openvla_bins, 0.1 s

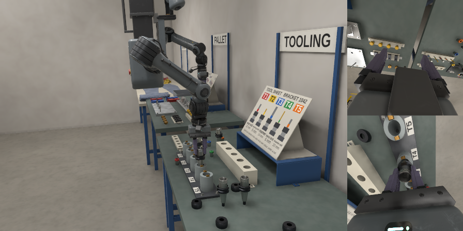R 121 162 1266, 5 97 25, -100 7 -5, 31. L 215 -209 2076, 5 97 25, 16 24 -96, 94. Base. Camera 1446, -5 -97 -25

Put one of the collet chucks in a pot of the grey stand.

129 134 129 128 128 128 0 128 128 128 128 128 128 255 128 128 128
